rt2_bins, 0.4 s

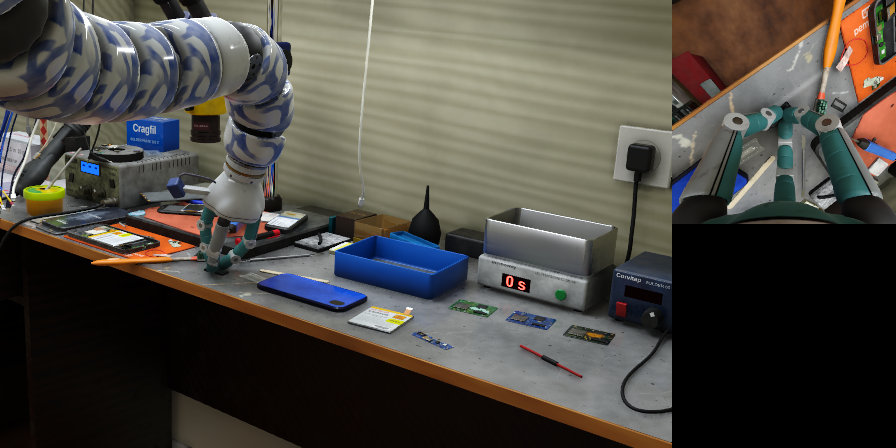R 760 62 19, 0 36 -93, 87 47 18, 3, tips 0 -10 147, 6 4 145, -9 8 147. Camera -136 -843 421, 77 59 -26, 61 -79 4

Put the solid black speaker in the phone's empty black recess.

0 128 128 134 128 128 128 255 128 128 128 128 128 128 128 128 128
